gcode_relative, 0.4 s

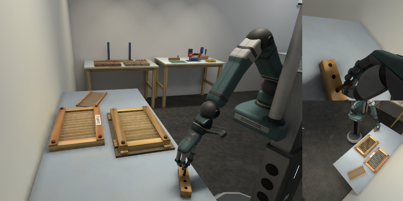R 29 596 84, 0 0 -100, -3 100 0, 10, tips 16 34 124, 24 59 125, 6 58 126. Base. Camera -440 1083 617, 78 -51 -37, -53 -85 5

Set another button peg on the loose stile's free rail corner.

G91 G1 X54.3 Y-16.0 Z36.4 A0.2 B0.0 C-5.5 S0.0
